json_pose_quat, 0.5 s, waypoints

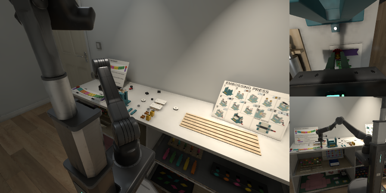R 457 572 30, 0 0 -100, -100 -1 0, 15. Base. Camera -310 -334 654, 75 45 -49, 52 -85 1
{"arm": {"position": [0.457, 0.572, 0.030], "rotation": [0.002, -0.710, 0.704, 0.000], "gripper": 0.015}, "base": [0.000, 0.000, 0.000]}

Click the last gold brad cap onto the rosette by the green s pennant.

{"arm": {"position": [0.457, 0.573, 0.030], "gripper": 0.000}}
